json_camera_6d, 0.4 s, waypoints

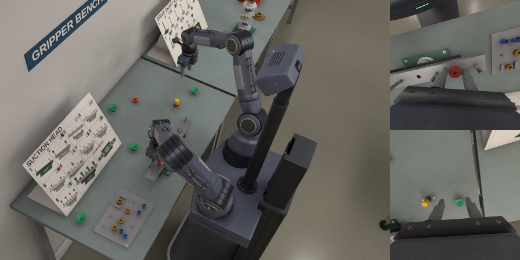R -45 -294 2085, -11 62 78, 57 -60 56, 51. L -154 132 1760, -12 62 77, -68 52 -52, 37. Base. Camera 1571, 12 -62 -77
{"right": {"position": [-0.045, -0.294, 2.085], "rotation": [-0.817, -0.503, 0.281, 0.565, -0.605, 0.561], "gripper": 0.051}, "left": {"position": [-0.154, 0.132, 1.760], "rotation": [0.725, 0.588, -0.360, -0.679, 0.519, -0.520], "gripper": 0.037}, "base": [0.000, 0.000, 0.000]}

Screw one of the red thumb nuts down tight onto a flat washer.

{"right": {"position": [-0.045, -0.293, 2.085], "rotation": [-0.817, -0.503, 0.281, 0.565, -0.605, 0.561], "gripper": 0.051}, "left": {"position": [-0.154, 0.133, 1.760], "rotation": [0.950, 0.298, -0.096, -0.290, 0.723, -0.627], "gripper": 0.037}, "base": [0.000, 0.000, 0.000]}
